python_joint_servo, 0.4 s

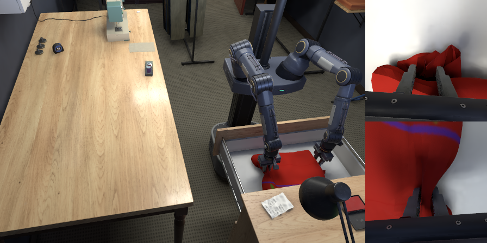R joints -3 87 -7 61 -12 34 8, 567 -101 687, -1 11 -99, 7 -99 -12, 19. L joints 5 80 -7 69 -26 31 110, 547 210 688, 0 1 -100, 100 7 0, 35. Torso joints 589. Base. Camera 1423 -730 1980, -70 11 -71, 12 99 4
right.servo_j([-0.048, 1.510, -0.121, 1.062, -0.204, 0.596, 0.145])
right.gripper.move(0.019)
left.servo_j([0.094, 1.403, -0.130, 1.211, -0.456, 0.534, 1.919])
left.gripper.move(0.035)
torso.move(0.589)
base.move(0.000, 0.000, 0.000)

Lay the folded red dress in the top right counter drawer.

right.servo_j([-0.035, 1.491, -0.119, 1.073, -0.206, 0.602, 0.131])
right.gripper.move(0.064)
left.servo_j([0.072, 1.254, -0.129, 1.322, -0.438, 0.574, 1.898])
left.gripper.move(0.056)
